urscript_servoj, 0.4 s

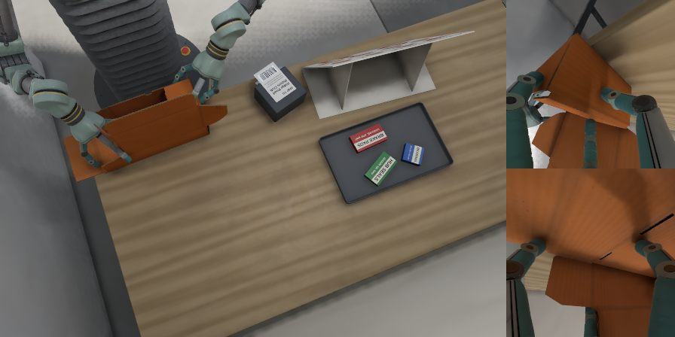R joints 23 22 -22 112 65 -105 -26, 536 -144 839, 50 31 -81, -11 95 29, 133, tips 0 -75 146, 64 38 147, -64 37 147. L joints 28 42 -35 117 88 -80 -30, 475 127 876, 33 -62 -72, 26 79 -56, 79, tips 0 25 148, 65 -40 146, -36 -21 146. Torso joints 381. Base. Camera 1011 73 1956, -24 12 -96, 37 93 2
servoj([0.4073, 0.3777, -0.3883, 1.9522, 1.1370, -1.8259, -0.4467]) # right
rq_move(17) # right
set_thumb([0.000, -0.075, 0.146]) # right
set_index([0.064, 0.038, 0.147]) # right
set_middle([-0.064, 0.037, 0.147]) # right
servoj([0.4928, 0.7280, -0.6047, 2.0378, 1.5310, -1.3972, -0.5236]) # left
rq_move(113) # left
set_thumb([0.000, 0.025, 0.148]) # left
set_index([0.065, -0.040, 0.146]) # left
set_middle([-0.036, -0.021, 0.146]) # left
set_torso([0.381])
set_base([0.000, 0.000, 0.0000])

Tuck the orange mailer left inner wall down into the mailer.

servoj([0.3727, 0.3683, -0.3888, 1.9238, 1.0874, -1.7602, -0.5046]) # right
rq_move(9) # right
set_thumb([0.000, -0.079, 0.145]) # right
set_index([0.071, 0.027, 0.147]) # right
set_middle([-0.062, 0.041, 0.147]) # right
servoj([0.5041, 0.7204, -0.6095, 2.0239, 1.5306, -1.4024, -0.5239]) # left
rq_move(145) # left
set_thumb([0.000, 0.017, 0.144]) # left
set_index([0.060, -0.037, 0.148]) # left
set_base([0.000, 0.000, -0.0003])
